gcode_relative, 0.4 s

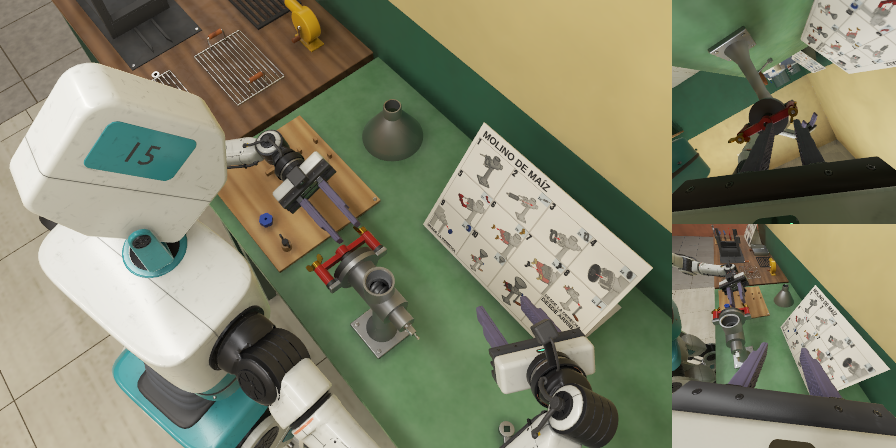R 341 -468 1156, 49 59 -64, 77 -64 0, 60. L 362 -119 1017, -26 -97 0, 91 -24 34, 36. Base. Camera -42 -536 2096, 33 36 -88, 62 -78 -9

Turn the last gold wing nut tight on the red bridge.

T2 G91 G1 X-12.2 Y3.4 Z-18.3 A3.0 B10.8 C0.6 S35.7
